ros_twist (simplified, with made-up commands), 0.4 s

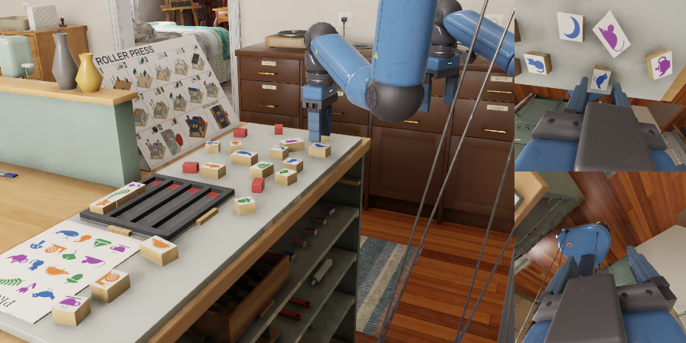R 314 -216 106, 0 0 -100, 0 -100 0, 94. L 408 105 70, 0 0 -100, 39 -92 0, 45. Base. Camera -479 929 456, 76 -54 -37, -59 -81 -3

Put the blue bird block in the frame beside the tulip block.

right_twist: {linear: {x: 0.000, y: 0.000, z: 0.000}, angular: {x: 0.00, y: 0.00, z: 0.00}}
right_gripper: {position: 0.094}
left_twist: {linear: {x: -0.002, y: -0.001, z: -0.005}, angular: {x: 0.01, y: 0.00, z: -0.01}}
left_gripper: {position: 0.045}
cmd_vel: {linear: {x: 0.000, y: 0.000}, angular: {z: 0.000}}
